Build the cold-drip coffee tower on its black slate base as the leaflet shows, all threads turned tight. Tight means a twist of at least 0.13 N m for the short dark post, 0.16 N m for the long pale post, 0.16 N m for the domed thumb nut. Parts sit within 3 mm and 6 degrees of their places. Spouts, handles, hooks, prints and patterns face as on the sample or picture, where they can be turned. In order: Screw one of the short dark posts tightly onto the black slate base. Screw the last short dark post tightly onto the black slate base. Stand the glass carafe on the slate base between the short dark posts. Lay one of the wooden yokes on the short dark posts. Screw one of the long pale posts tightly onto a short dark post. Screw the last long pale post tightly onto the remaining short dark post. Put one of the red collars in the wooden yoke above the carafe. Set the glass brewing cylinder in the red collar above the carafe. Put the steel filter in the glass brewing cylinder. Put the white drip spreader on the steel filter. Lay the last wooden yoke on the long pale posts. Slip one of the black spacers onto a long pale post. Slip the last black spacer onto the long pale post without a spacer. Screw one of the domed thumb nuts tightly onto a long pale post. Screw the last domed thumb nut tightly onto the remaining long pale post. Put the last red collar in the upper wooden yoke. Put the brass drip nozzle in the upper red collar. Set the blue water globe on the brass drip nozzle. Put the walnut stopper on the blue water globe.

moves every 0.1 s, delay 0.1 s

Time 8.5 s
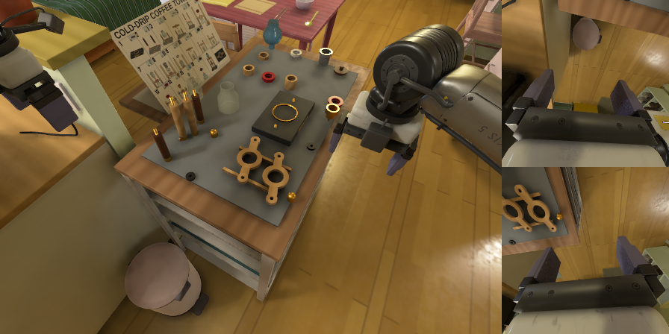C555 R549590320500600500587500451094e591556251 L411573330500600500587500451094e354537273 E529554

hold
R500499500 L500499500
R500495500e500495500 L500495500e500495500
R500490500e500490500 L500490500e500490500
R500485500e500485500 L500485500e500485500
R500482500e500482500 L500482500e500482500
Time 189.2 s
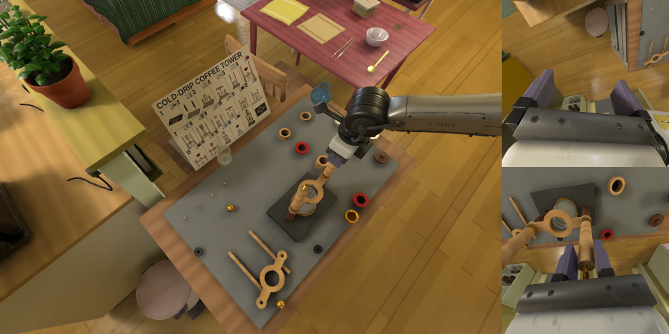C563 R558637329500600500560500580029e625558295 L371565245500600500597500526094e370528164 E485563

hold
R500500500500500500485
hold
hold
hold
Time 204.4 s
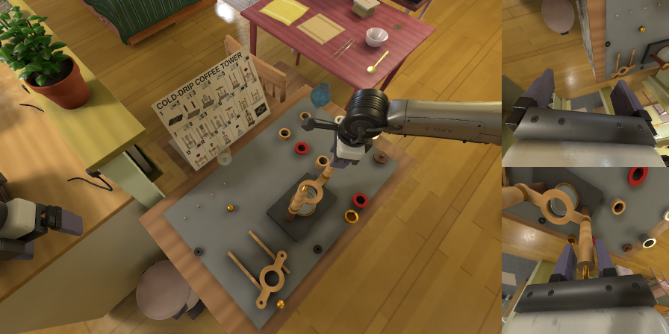C563 R558638329500600500517500599033e626564293 L410618275521598499590481538094e360574204 E485563

L535509513500505506500e510492542
L530508510501504507500e510489537
L524506508501504507500e510488532
L520505506501503507500e510486529
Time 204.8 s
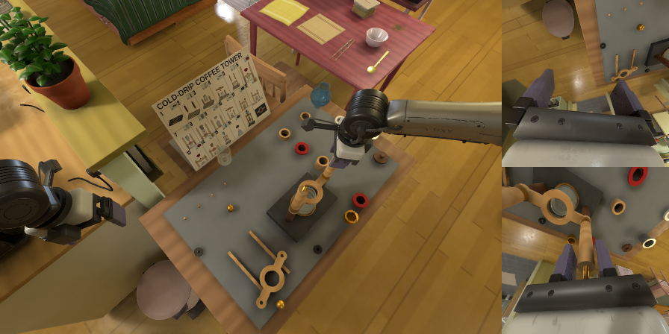C563 R558638329500600500517500599033e626565293 L425623281512599498594489532094e364571222 E485563

L516504505501503506500e509486524
L511503503501503505500e508490518
L508501503501502504500e506492513
L506502501501501503500e504494509
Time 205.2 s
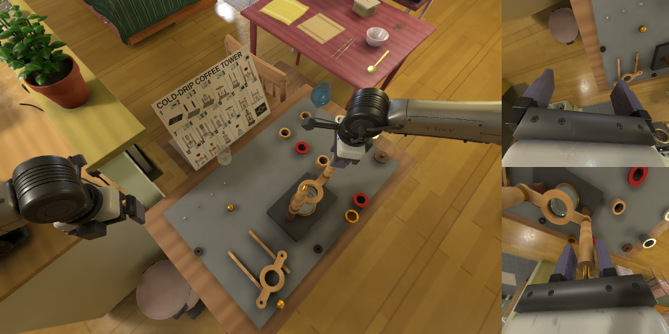C563 R558638329500600500517500599033e627564293 L432624283503600499596498527094e368565233 E485563

L503501501e502494505
Le501497502
hold
hold
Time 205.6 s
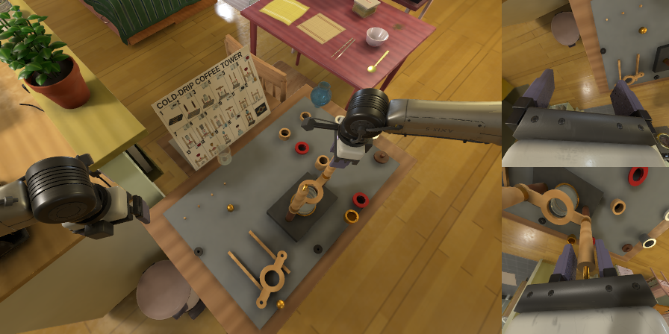C563 R558638329500600500517500599033e627564293 L434624284500600500596500527094e370563235 E485563

R500499500 L500499500500500500475
R500494500 L500496500
R500487500 L500492500
R500476500 L500490500
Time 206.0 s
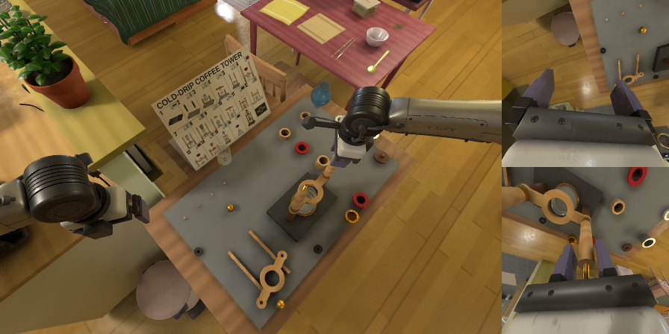C563 R558636329500600500517500599033e627564293 L434623284500600500596500527092e370563235 E485563

R500468501 L500491500
R499465503500499500500e503484497 L500494500
R497469506500497500500e498485501
R492480517500491500500e490489508
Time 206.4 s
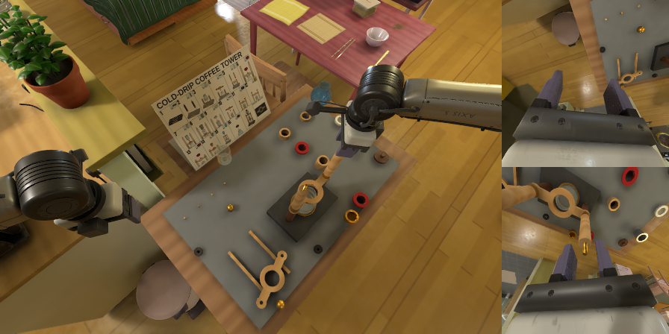C563 R558623330500600500515500599033e628559292 L434620284500600500596500526069e369561235 E485563

R488491531500484500500
R482502543500478500500
R479508549500475500500
R480510546500476500500
